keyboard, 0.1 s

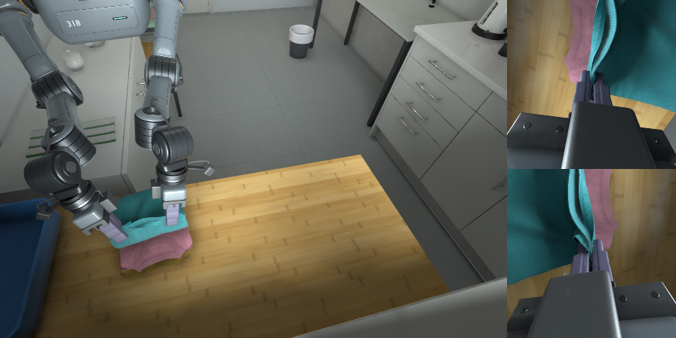R -300 611 293, 32 94 -15, 35 -26 -90, 8. L -187 611 338, -14 94 -32, -34 26 90, 7. Base. Camera 1600, 2 77 63, 100 -3 0

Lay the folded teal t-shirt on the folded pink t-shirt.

R> f3 s2 i1 x4 L> d1 f4 s2 i1 x1
